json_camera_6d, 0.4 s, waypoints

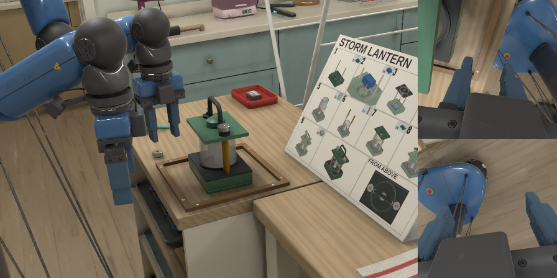R -135 67 817, 9 91 40, 10 39 -91, 94. L -95 -14 1076, 8 91 40, -89 24 -38, 38. Base. Camera 539, -8 -91 -40
{"right": {"position": [-0.135, 0.067, 0.817], "rotation": [0.991, -0.122, 0.059, 0.103, 0.390, -0.915], "gripper": 0.094}, "left": {"position": [-0.095, -0.014, 1.076], "rotation": [0.443, 0.326, -0.835, -0.893, 0.245, -0.377], "gripper": 0.038}, "base": [0.000, 0.000, 0.000]}

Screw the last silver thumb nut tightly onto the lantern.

{"right": {"position": [-0.135, 0.067, 0.817], "rotation": [0.991, -0.122, 0.059, 0.102, 0.390, -0.915], "gripper": 0.094}, "left": {"position": [-0.132, 0.000, 1.230], "rotation": [0.363, 0.349, -0.864, -0.928, 0.217, -0.302], "gripper": 0.038}, "base": [0.000, 0.000, 0.000]}
